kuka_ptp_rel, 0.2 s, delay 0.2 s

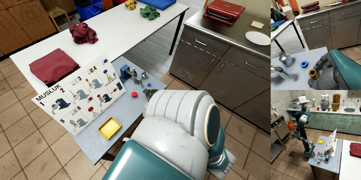R joints -38 10 18 107 -45 -56 154, 242 -484 23, 66 -39 -64, -50 -86 1, 16, tips 16 26 125, 16 67 126, 7 45 63, -10 43 56, -22 42 51. Torso joints 821. Base. Head -57 57. Camera 87 -63 729, 29 -45 -84, -84 -54 0

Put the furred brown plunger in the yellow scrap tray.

GRIP(22.7)
SET_index({index_x -1.0, index_y -0.5, index_z 0.0})
SET_middle({middle_x 0.0, middle_y 0.5, middle_z 3.3})
SET_ring({ring_x 0.0, ring_y 0.1, ring_z 1.5})
SET_little({little_x 0.5, little_y -0.8, little_z 1.9})
